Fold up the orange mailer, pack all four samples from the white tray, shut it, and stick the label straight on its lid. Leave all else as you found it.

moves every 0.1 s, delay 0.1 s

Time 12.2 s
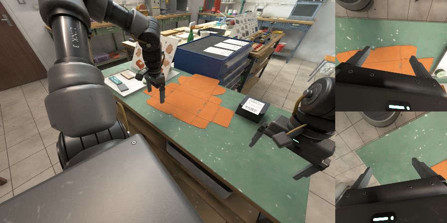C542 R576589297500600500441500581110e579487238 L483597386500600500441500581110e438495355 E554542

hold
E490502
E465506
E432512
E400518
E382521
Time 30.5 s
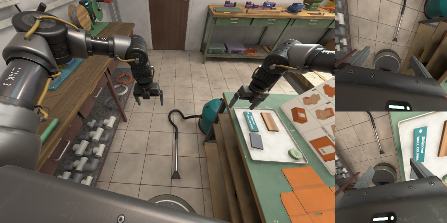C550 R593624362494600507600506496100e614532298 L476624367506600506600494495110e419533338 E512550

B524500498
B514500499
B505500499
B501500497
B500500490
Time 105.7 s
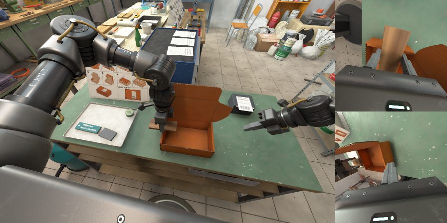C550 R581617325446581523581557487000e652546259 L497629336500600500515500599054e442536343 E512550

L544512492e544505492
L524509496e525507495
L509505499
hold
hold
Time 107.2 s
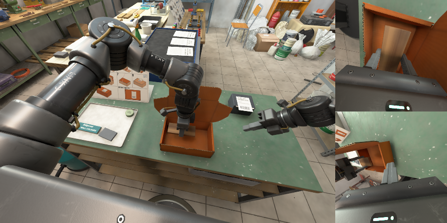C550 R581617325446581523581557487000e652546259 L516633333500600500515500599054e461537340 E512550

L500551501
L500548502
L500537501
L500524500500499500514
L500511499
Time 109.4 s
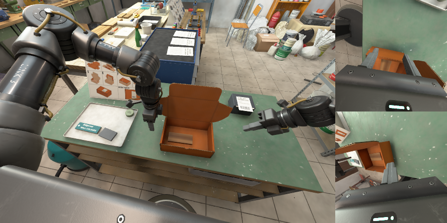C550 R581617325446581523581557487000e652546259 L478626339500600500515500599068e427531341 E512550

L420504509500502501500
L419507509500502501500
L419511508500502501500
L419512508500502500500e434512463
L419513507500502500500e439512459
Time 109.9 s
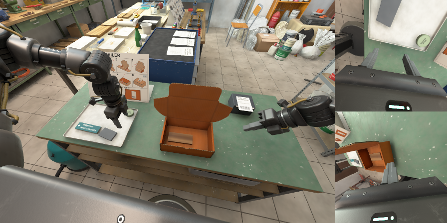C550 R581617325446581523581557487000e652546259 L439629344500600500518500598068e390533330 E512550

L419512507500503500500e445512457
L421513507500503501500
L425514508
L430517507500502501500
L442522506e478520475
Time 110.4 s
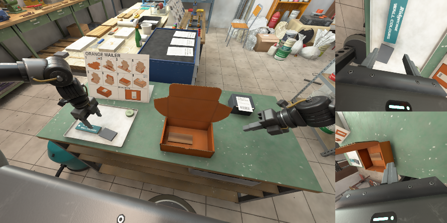C550 R581617325446581523581557487000e652546259 L401636347501600500522500598068e365540310 E512550

L458525505e488519486
L477519504e496514495
hold
L500501501
hold
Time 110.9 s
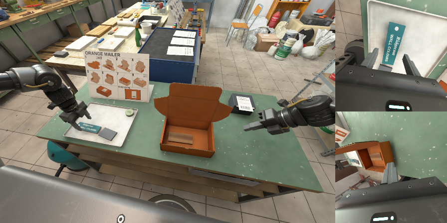C550 R581617325446581523581557487000e652546259 L387644348500600499523501597068e359546303 E512550

hold
hold
hold
L501501500
hold
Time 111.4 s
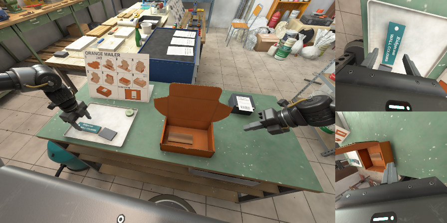C550 R581617325446581523581557487000e652546259 L387644348500600500523500597068e359546303 E512550

hold
hold
L498512501e499509501
L496523502e501516503
L496528501500499499500e502515504
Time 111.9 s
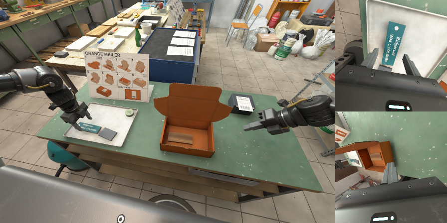C550 R581617326446581523581557487000e652546259 L386647349500600500523500597068e359547303 E512550

L498523501501499499467
L500515501
L501508500
L501502500
hold
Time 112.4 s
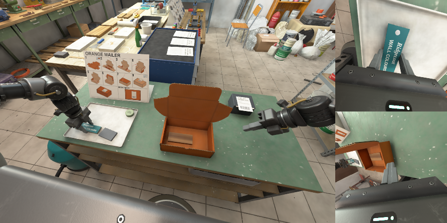C550 R581617325446581523581557487000e652546259 L386655349501600500522500598044e360553305 E512550

hold
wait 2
L501485500
L506471500
L522464499
L539469495499499501500
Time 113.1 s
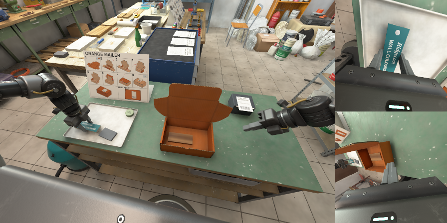C550 R581617325446581523581557487000e652546259 L387650349501600501522499598044e359551303 E512550

L556474495499498501500e517487523
L567477495499498500500e525485531
L573478494500498500500
L573479493500498500500
L573479492500498500500e545486539
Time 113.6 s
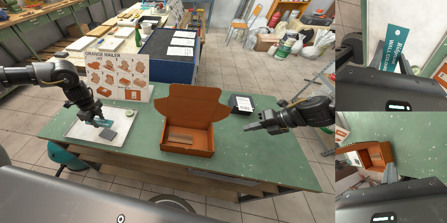C550 R581617325446581523581557487000e652546259 L413638347500600501519499598044e367545314 E512550

L572480493499498499500e553476538
L573482493499498499500e558475536
L573486492e562481533
L574491490500499500500e566492531
L573495489e569497527
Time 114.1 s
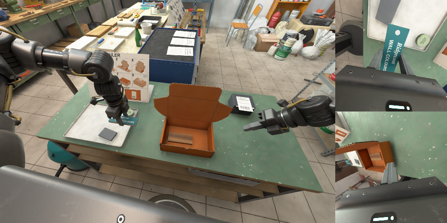C550 R581617325446581523581557487000e652546259 L448628344500600500516500599044e393535332 E512550

L574499488e573498522
L574502488e574500516
L575503488e574503511
L574503489e571505506
L573503488e575496498
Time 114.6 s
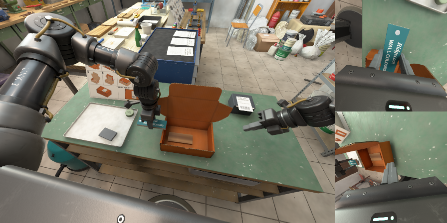C550 R581617325446581523581557487000e652546259 L483628338500600500515500599044e428535342 E512550

L568505489e570495493
L556508491e558500491
L542512493
L523510496
L508504499
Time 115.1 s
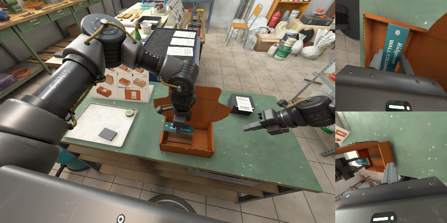C550 R581617326446581523581557487000e651546259 L513632334500600500515500599044e459536340 E512550

hold
hold
hold
hold
L500516501
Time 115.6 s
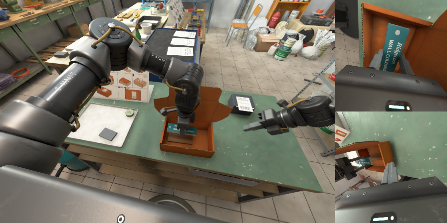C550 R581617325446581523581557487000e652546259 L516633334500600500515500599044e461537340 E512550

L499532501500499500500
L499543500
L500541500
L500532500
L500521500500500500514
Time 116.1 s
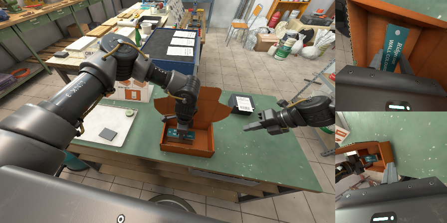C550 R581617325446581523581557487000e652546259 L516647334500600500515500599044e463548340 E512550

L500511500
Le502502500
L500501500
hold
hold
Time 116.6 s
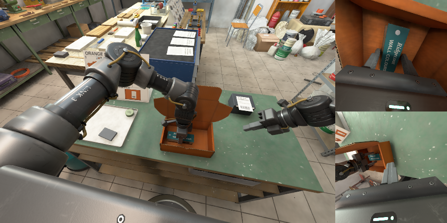C550 R581617325446581523581557487000e652546259 L516652334500600500515500599058e464551340 E512550

hold
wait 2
L500475500
L498451500500500500521e492462501
L490440502e482454502
L477449502e472460503
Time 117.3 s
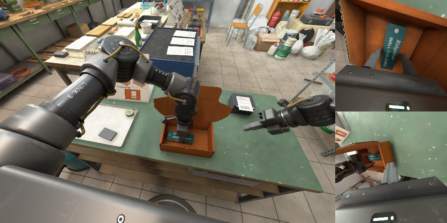C550 R581617325446581523581557487000e652546258 L516644334500600500515500599058e463545340 E512550

L458465506499500500500e456472505
L442477510e440479506
L428488512e429487504
L422492512e425490499
L421497509500501500500
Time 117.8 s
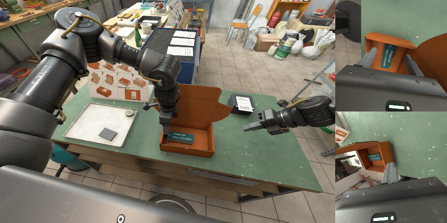C550 R581617325446581523581557487000e652546259 L495628337500600500515500599079e440532342 E512550

L421499508500503500500
L422505504500505501500
L421510502500508501500
L422515498500510501500e429510473
L423518495500512500500e432513467
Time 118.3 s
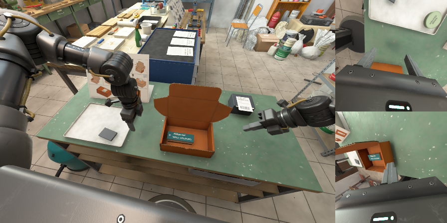C550 R581617325446581523581557487000e652546259 L457628340500600500521500598079e402533336 E512550

L427521494500512500500e437515464
L433523495500510500500
L446527499500507501500
L460528501e471525478
L478520502e485521488
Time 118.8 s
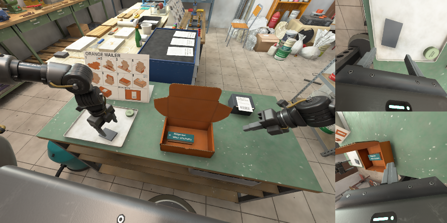C550 R581617326446581523581557487000e652546259 L424639338501600500537500593079e374541319 E512550

L491509501e492510494
hold
hold
hold
hold
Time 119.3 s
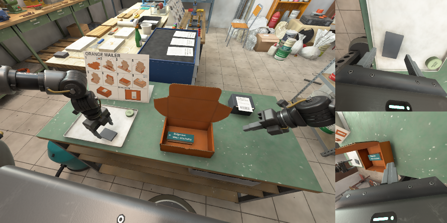C550 R581617325446581523581557487000e652546259 L418644339500600500538500592079e369546316 E512550

L498512502
L497524503
L497529502
L499524502500500500466
L500515500
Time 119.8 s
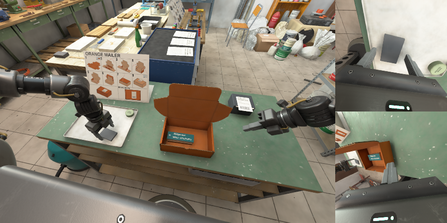C550 R581617325446581523581557487000e652546259 L417651339500600500538500592079e371550317 E512550

L500508500
hold
hold
hold
hold
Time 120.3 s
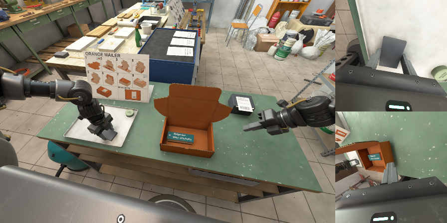C550 R581617325446581523581557487000e652546259 L417656339500600500538500592054e371552318 E512550

hold
L501484500
L505469501
L520459503500496500500
L536460504500492500500e522476518
L552461506500489500500e537474528
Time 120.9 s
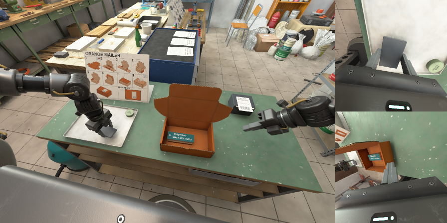C550 R581617325446581523581557487000e652546259 L420647340500600500537500593054e372548318 E512550

L561464507500488500500e547474532
L567468505499489500500
L569474502499490500500
L571483497500493500500
L572490494500495500500e567492525
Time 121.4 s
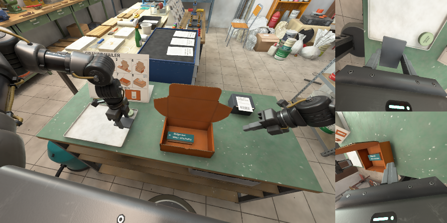C550 R581617325446581523581557487000e652546259 L448630343500600500519500598054e394536332 E512550

L574497491e572496521
L574500489e573499516
L575502488e573503511
L575502488e572504506
L573504488e572505500
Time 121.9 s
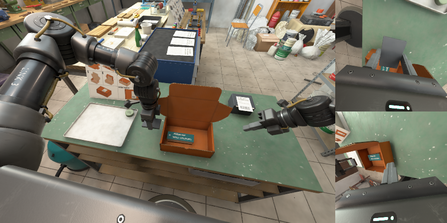C550 R581617325446581523581557487000e652546259 L483628339499600499515501599054e428535342 E512550

L568505489
L557509491
L543511493
L523509496
hold
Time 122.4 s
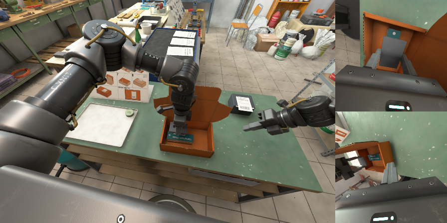C550 R581617325446581523581557487000e651546259 L513632334499600499515501599054e458539341 E512550

hold
hold
hold
hold
L500513500
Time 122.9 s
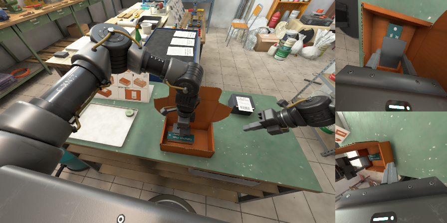C550 R581617325446581523581557487000e652546259 L516633334500600500515500599054e461540340 E512550

L500526500
L500534500
L500533501501500499500
L500527501e503516500
L500520499501500500514e505511499
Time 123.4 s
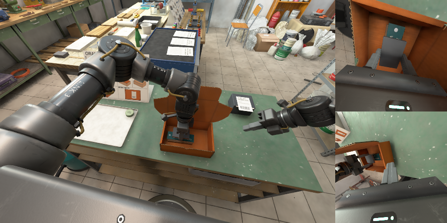C550 R581617325446581523581557487000e652546259 L516644334500600500515500599054e462548341 E512550

L500511499
L500505499500500500500
hold
hold
L499500500
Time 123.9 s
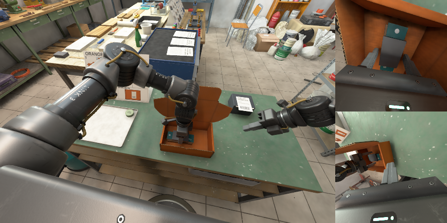C550 R581617325446581523581557487000e652546259 L516650334500600500515500599068e463552340 E512550

hold
hold
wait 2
L500476500
L497453500500500500493
L487444502
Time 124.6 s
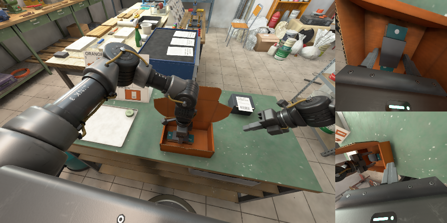C550 R581617325446581523581557487000e652546259 L516648334500600500515500599068e462550340 E512550

L472455503
L452470508e450474506
L435482511e437482505
L425491512e428488502
L423494513499499500500
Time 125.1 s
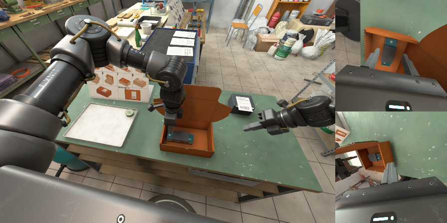C550 R581617325446581523581557487000e652546259 L500628337500600501515499599061e444535343 E512550

L428497517499495500500
L433501524500489501500
L441506533500481501500
L448510542500473501500e459508490
L456514550500465500500e471510492
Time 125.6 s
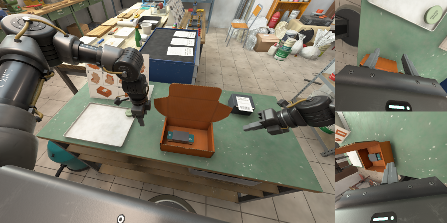C550 R581617326446581523581557487000e652546259 L466627346500600500501500600061e411535339 E512550

L461517555500461500500
L464520554500461500500
L467522548500466501500
L469526534501477501500
L472527519501488500500
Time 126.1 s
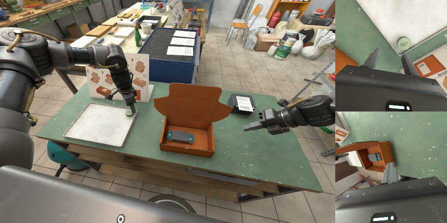C550 R581617325446581523581557487000e652546259 L447635370500600499445501584061e402542337 E512550

L482519507
L493508502501499500500
hold
hold
hold
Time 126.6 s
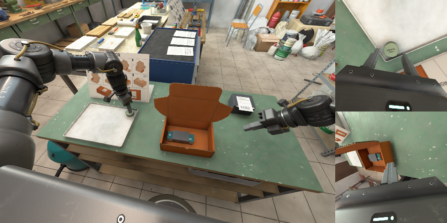C550 R581617325446581523581557487000e652546259 L439643375500600500436500577061e400547337 E512550

hold
L499511501
L499522502
L499526502e507512503
L500521501e505510502
